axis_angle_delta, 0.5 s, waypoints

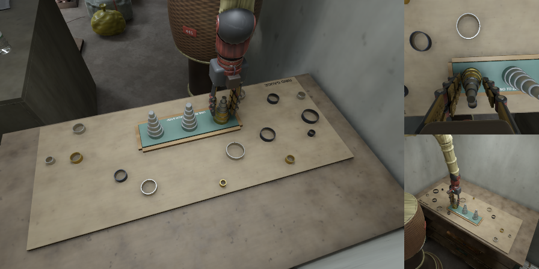R 434 271 82, 0 0 -100, 73 -68 0, 49. Camera 887 446 635, -50 -27 -83, -51 86 3

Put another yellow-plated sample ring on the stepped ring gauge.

position: 0.6 -0.5 7.9; rotation: 0.99 -0.15 -0.06 0.1
